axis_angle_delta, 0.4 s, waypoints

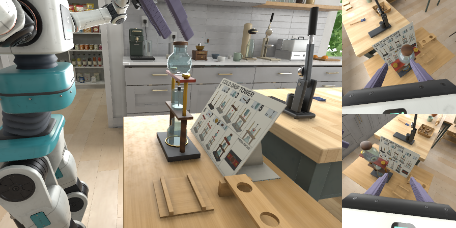R 422 -279 453, 58 21 -78, 32 -95 -1, 80. L 476 16 458, 48 -31 -82, -53 -85 0, 80. Base. Camera 245 -810 448, 29 89 -35, 95 -30 3

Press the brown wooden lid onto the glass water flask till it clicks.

right position: 0.0 -0.9 0.0; rotation: -0.39 0.12 -0.91 1.8
left position: -3.0 9.8 -0.5; rotation: -0.41 -0.87 0.27 2.2
base: 0.0 0.0 0.0
